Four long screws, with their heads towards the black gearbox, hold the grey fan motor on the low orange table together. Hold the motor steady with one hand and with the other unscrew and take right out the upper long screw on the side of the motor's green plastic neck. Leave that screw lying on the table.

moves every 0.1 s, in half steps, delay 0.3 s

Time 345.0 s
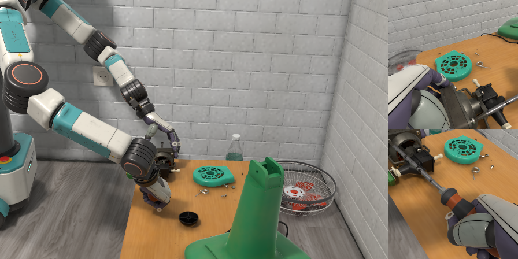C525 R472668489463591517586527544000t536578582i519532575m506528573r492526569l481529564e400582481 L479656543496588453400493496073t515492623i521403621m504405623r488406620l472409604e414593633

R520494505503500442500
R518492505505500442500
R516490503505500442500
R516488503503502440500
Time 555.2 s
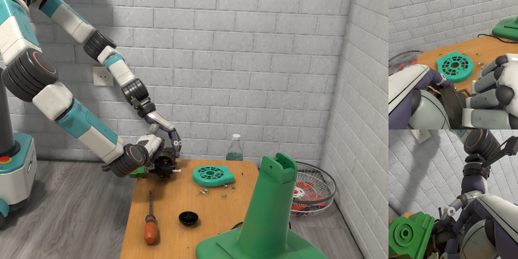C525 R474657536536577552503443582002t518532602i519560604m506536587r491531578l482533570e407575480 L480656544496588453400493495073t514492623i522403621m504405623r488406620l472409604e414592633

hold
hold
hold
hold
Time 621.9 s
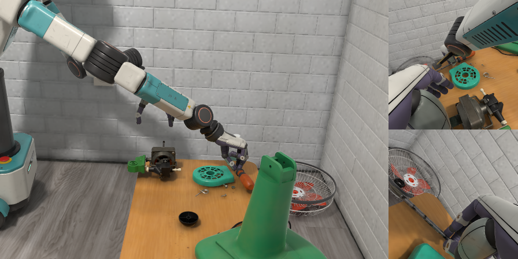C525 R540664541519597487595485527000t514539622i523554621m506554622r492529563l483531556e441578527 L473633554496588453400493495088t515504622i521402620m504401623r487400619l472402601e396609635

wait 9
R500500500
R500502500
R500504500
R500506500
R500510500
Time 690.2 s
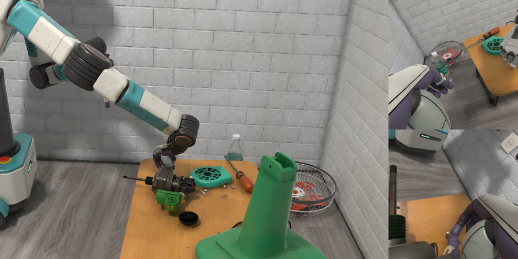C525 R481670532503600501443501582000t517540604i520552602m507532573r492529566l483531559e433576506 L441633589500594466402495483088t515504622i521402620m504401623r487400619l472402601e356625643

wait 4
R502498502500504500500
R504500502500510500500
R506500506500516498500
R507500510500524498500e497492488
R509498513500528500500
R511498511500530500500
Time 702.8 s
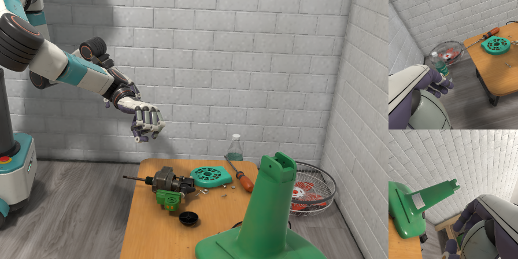C525 R475619488516576438574448456002t517533604i518562604m507537586r492531578l482533570e404554472 L441633589500594466402495483088t515504622i521402620m504401623r487400619l472402601e356625643

hold
hold
hold
hold
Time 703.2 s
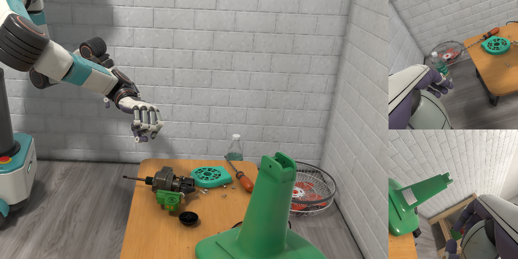C525 R475618486514575435569446452002t517533604i518562604m507537586r492531578l482533570e406554473 L441633589500594466402495483088t515504622i521402620m504401623r487400619l472402601e356625643

Rt501498502i499503504m500501502
Rt501489510i498514513m499507515r499502510l500501502
Rt500475516i499528515m497532532r497519532l498507518
Rt499465515i501532510m497553533r496543542l492533534
Rt498469508i504526502m499557520r497566530l491557528
Rt498480502i504514499m501535507r499554511l491557511
Ri503506499m501520500r500528499l497538495
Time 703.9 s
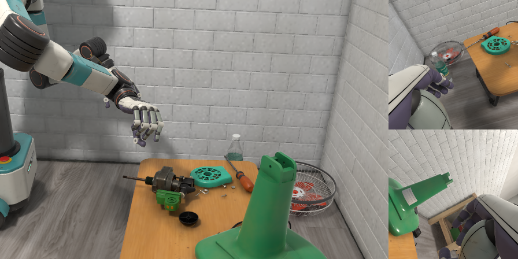C525 R475618486514575435569446452038t518516618i516583619m504554611r490540601l481536582e406554473 L441633589500594466402495483088t515504622i521402620m504401623r487400619l472402601e356625643

Rt499497500m500508499r500513496
Rl501507496
hold
hold
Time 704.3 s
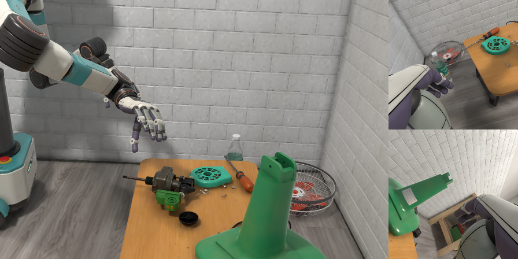C525 R475618486514575435569446452093t516490622i521603619m504602624r487600621l471597601e406554473 L441633589500594466402495483088t515504622i521402620m504401623r487400619l472402601e356625643

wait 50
Ri501500500m501500500r500487503l500496502
Ri502500500r501458499l501478507
Ri502500500m502500500r503435477l506448498
Rr503443460l508441480
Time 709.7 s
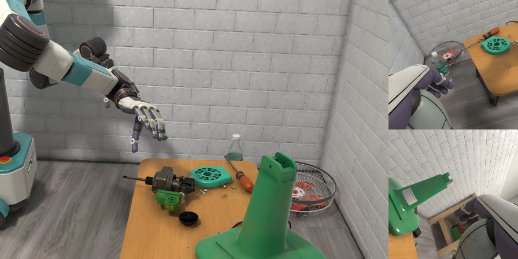C525 R475618486514575435569446452093t515490622i521603619m504605623r487605619l472602598e406554473 L441633589500594466402495483088t515504622i521402620m504401623r487400619l472402601e356625643

Rr503469465l507456469
Rr502490478l505480473
Rr501498494l503495490
Rr500499497l501499498
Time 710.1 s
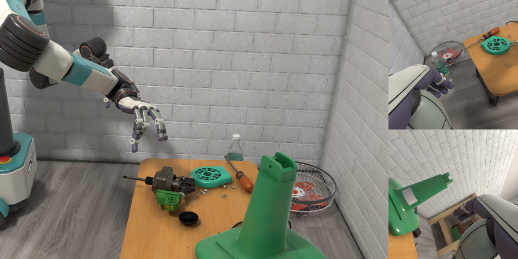C525 R475618486514575435569446452093t515490622i523603619m506605623r490536593l478544592e406554473 L441633589500594466402495483088t515504622i521402620m504401623r487400619l472402601e356625643

Rr500499498l501499497
R504498500498498500500t500504500i501497501m500497500r500499496
R510494497496496504500t500507500i501494502m500493500
R524490491492490508500t500510500i500492503m500490500
R539484484485484511500t500509499i500492502m500491500
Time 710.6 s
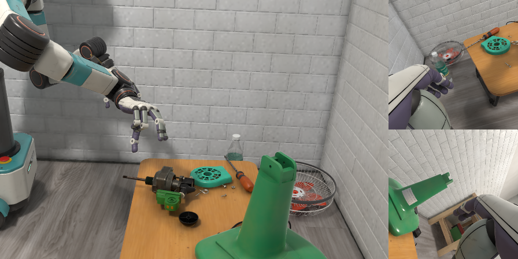C525 R475618486514575435569446452093t515490622i523603619m506605623r491532581l481533574e406554473 L441633589500594466402495483088t515504622i521402620m504401623r487400619l472402601e356625643

R549480481479480515500t500502500i500498501m500496500
R553478479477478517500t500503500i500497501m500497500
R555480479477476517500
R555478479477476517500
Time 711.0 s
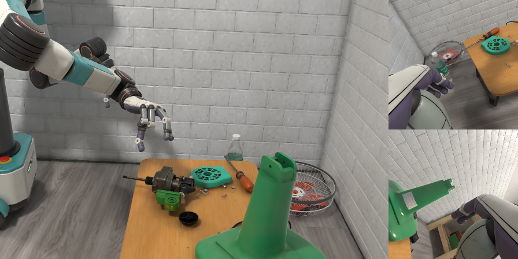C525 R480616484515571431575447461080t515500622i524595622m506595623r491531578l481532571e406553473 L441633589500594466402495483088t515504622i521402620m504401623r487400619l472402601e356625643

R555478479477476517500
R555478477479476515500
R555480477479478515500
R555478477477478517500
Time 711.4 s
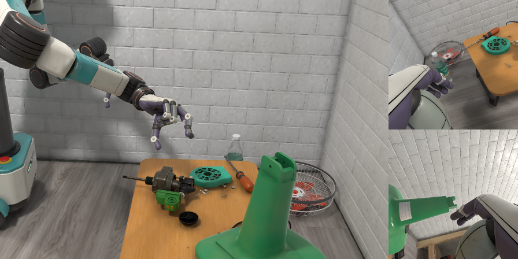C525 R492611479519560422587453484075t515502622i524592622m506593623r491531578l481532571e407552473 L441633589500594466402495483088t515504622i521402620m504401623r487400619l472402601e356625643

R555478479477476517500
R553478477477476517500
R553478477479476517500e512488505
R555478479479476517500
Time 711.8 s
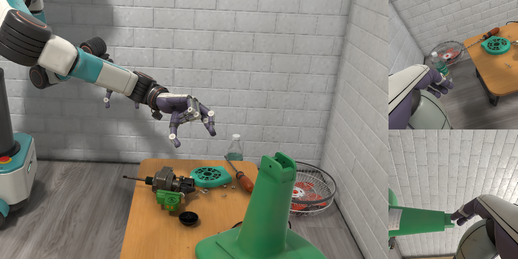C525 R505606473525549417593464507075t515503622i524592622m506593623r491531578l481532571e408551473 L441633589500594466402495483088t515504622i521402620m504401623r487400619l472402601e356625643

R555478479477476517500
R553480477477478517500
R549480475479480515500
R545484474483480513500
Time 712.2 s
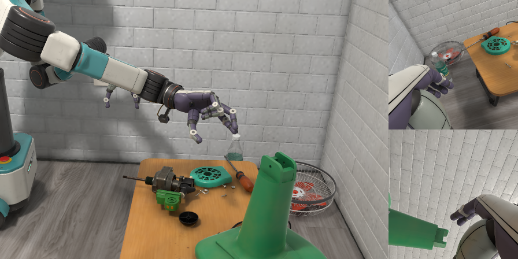C525 R518601468535538414593480529075t515503622i524592622m506593623r491531578l481532571e410549474 L441633589500594466402495483088t515504622i521402620m504401623r487400619l472402601e356625643

R540492472487486509500
R530500468494492504500
R524508465498496502500
R520510463
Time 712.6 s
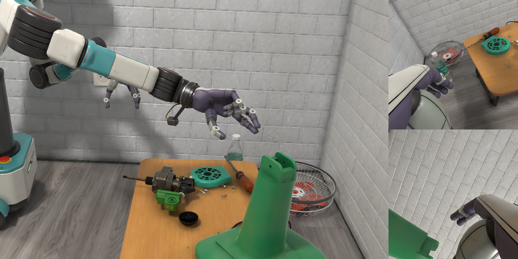C525 R530597463545529415589497546075t515503622i524592622m506593623r491531578l481532571e414549477 L441633589500594466402495483088t515504622i521402620m504401623r487400619l472402601e356625643

R520510465
R518508465
R513508473
R509506482
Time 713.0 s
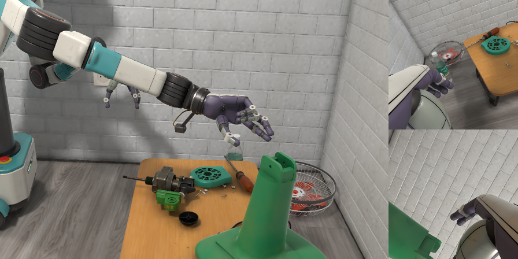C525 R536599455547528416587501549075t515503622i524592622m506593623r491531578l481532571e418550480 L441633589500594466402495483088t515504622i521402620m504401623r487400619l472402601e356625643

R507502490
hold
hold
hold
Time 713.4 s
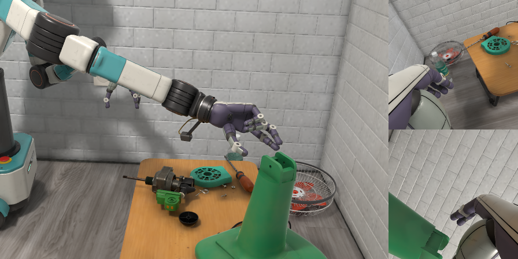C525 R540601449547528416587500549075t515503622i524592622m506593623r491531578l481532571e422553483 L441633589500594466402495483088t515504622i521402620m504401623r487400619l472402601e356625643

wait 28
R500498498t500502500i500496501m500497500
R502500494t500503500i500495501m500496500
R507502488t500503500i500495501m500495500
R511502483t500503500i500497500m500496500
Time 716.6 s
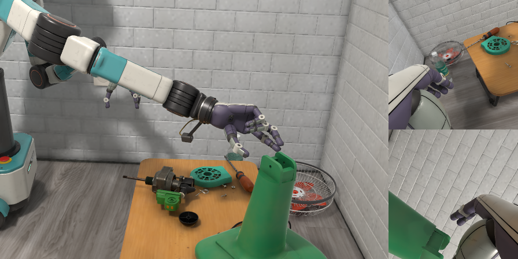C525 R540601448547528416587500549074t515503622i524591622m506592623r491531578l481532571e422553483 L441633589500594466402495483088t515504622i521402620m504401623r487400619l472402601e356625643

R511502481t500503500
R511504479t500503500
R513504479t500507499i500498500m500495499r500500499l501500499
R513502479500500498500t500499500i500501500m500499500r500501500l501500500
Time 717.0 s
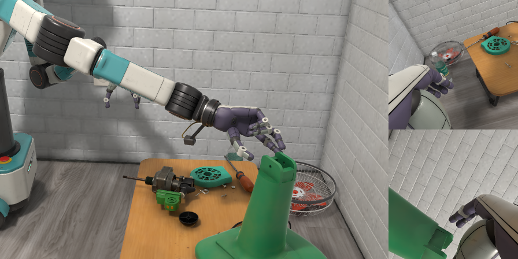C525 R542601445547528416587500549065t515507622i524586623m506587623r491531578l481532571e424555486 L441633589500594466402495483088t515504622i521402620m504401623r487400619l472402601e356625643

R511500481t500499500i500501500
R509504482i500501500
R505504486
R500506492r500499500
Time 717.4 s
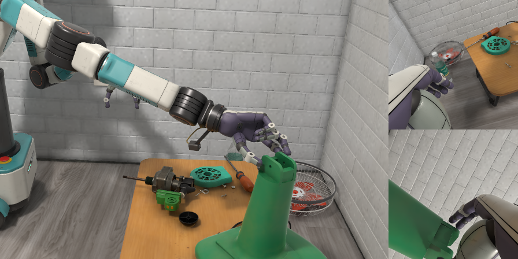C525 R545602441547528416587500549060t515510622i524586623m506584623r491532578l481532571e428559490 L441633589500594466402495483088t515504622i521402620m504401623r487400619l472402601e356625643

R500500496
hold
R500498500
Rr500500499
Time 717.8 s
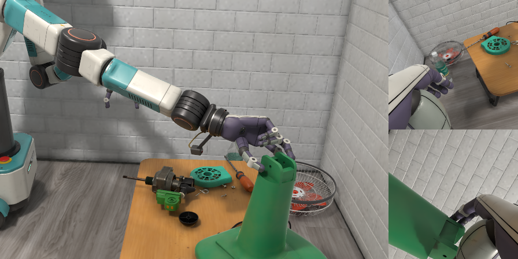C525 R546604438547528416587500549062t515509622i524586623m506585623r491532579l482532571e431563496 L441633589500594466402495483088t515504622i521402620m504401623r487400619l472402601e356625643

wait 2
Rt500502500i500499500m500499500
Rt500506500i500495500m500495500
hold
Ri500496500m500495500
Ri500496500m500495500
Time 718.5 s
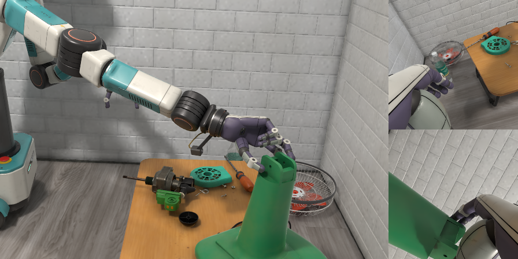C525 R546604438547527416587500549061t515510622i524586623m506585623r491531578l482532571e431564497 L441633589500594466402495483088t515504622i521402620m504401623r487400619l472402601e356625643

Ri500495500m500495500
Rt499502500m500494500
Rt499503500i500495500m500494500
Rt500503500i500495500m500494500
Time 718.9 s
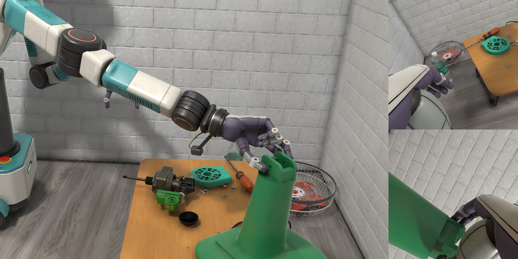C525 R546604438547527416587500549050t516515622i524581623m506579623r491531578l482532571e431564497 L441633589500594466402495483088t515504622i521402620m504401623r487400619l472402601e356625643

Rt500503500i500495500m500499500
Rt500503500i500494500
Rt500506499i500496500m500495499
Rt502524493i499487498m500484495r500499497l501500497
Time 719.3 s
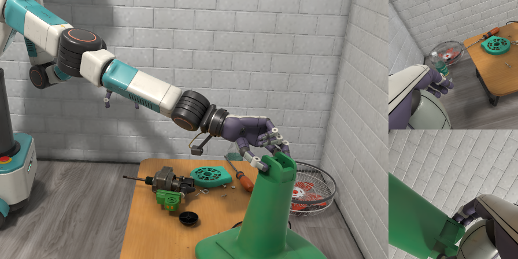C525 R546604438547527416587500549042t515517622i524575623m506574624r491531578l482532571e431564497 L441633589500594466402495483088t515504622i521402620m504401623r487400619l472402601e356625643

Rt504539484i498479495m499476491r500499496l502499496
Rt505545479i497475493m499474489r500499496
Rt506546478i497473492m499472488r500499496l502500496
Rr500499496l502500496
Rr500499496l501499496
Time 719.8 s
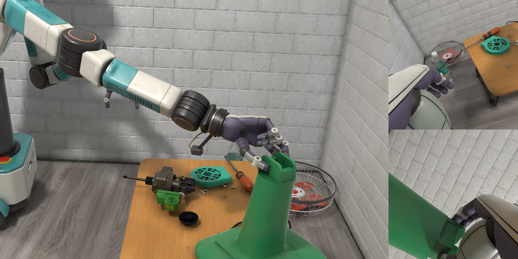C525 R546604438547527416587500549037t515520622i524572623m505572623r492530576l482531568e431564497 L441633589500594466402495483088t515504622i521402620m504401623r487400619l472402601e356625643

Rr500499496l501499496
R498498500500500500500t506546477r500499496l501499496
Rr500499496
Rr500499496l500500498
R500498500r500499496
hold
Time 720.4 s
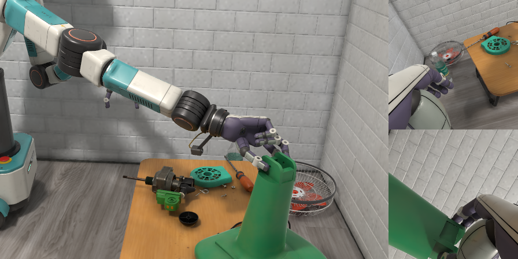C525 R546604438547527416587500549036t515520622i524571623m504571623r492529569l484530560e431564497 L441633589500594466402495483088t515504622i521402620m504401623r487400619l472402601e356625643

Rr500500497l500501499
hold
hold
hold
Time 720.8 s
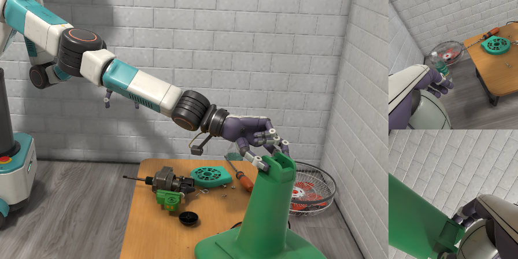C525 R546604438547528416587500549036t515520622i524571623m504571623r492528566l483530558e432564497 L441633589500594466402495483088t515504622i521402620m504401623r487400619l472402601e356625643

Rr500501498
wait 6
R498496500
hold
R498492500
R498488500
R498484500
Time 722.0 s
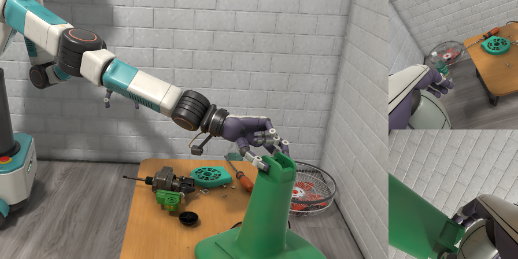C525 R546604438547527416587500549036t515520622i524571623m504571623r492529564l483531557e431564497 L441633589500594466402494483088t515504622i521402620m504401623r487400619l472402601e356625643

R498484500t505546477i496473491
R498484500
R496486498
R496484500
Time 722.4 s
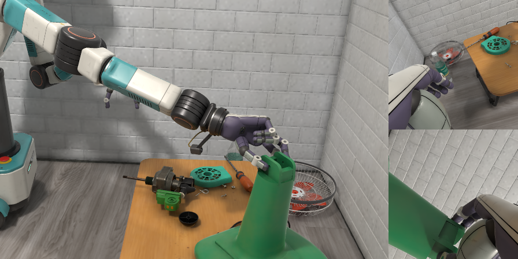C525 R546603438547528416587500549036t516519622i525571623m504571623r492529564l483531557e431562495 L441633588500594467402494483088t515504622i521402620m504401623r487400619l472402601e356625643

Rt503547477i497474492m502475489
hold
Rt502547477i496474492m500476489
Rm496478491
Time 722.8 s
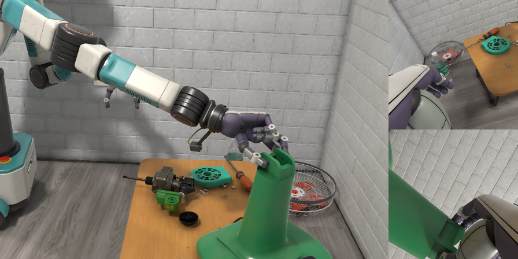C525 R545601438547528416587500549036t517519622i524570623m504570623r492529564l483531557e429560493 L441633588500594467402494483088t515504622i521402620m504401623r487400619l472402601e356625643

hold
Rm496476490
hold
R498492500
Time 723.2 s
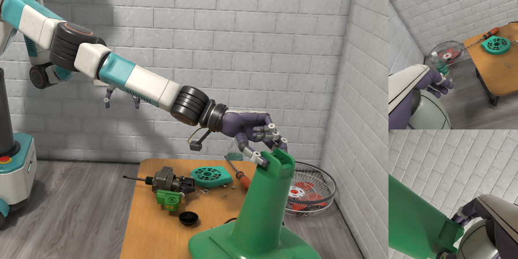C525 R545601438547528416587500549036t515519622i524570623m509571623r492529564l483531557e429559492 L441633588500594467402494483088t515504622i521402620m504401623r487400619l472402601e356625643

R498490500
hold
hold
hold
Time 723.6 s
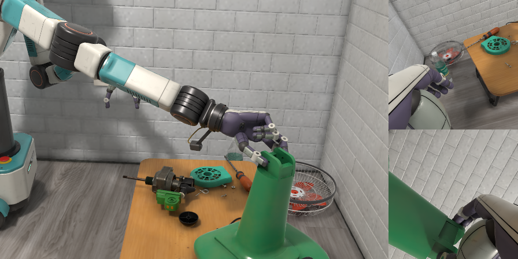C525 R545601438547528416587500549036t516519622i523571623m507571623r492529564l483531557e429559492 L441633588500594467402494483088t515504622i521402620m504401623r487400619l472402601e356625643

hold
Rm498475489
hold
hold
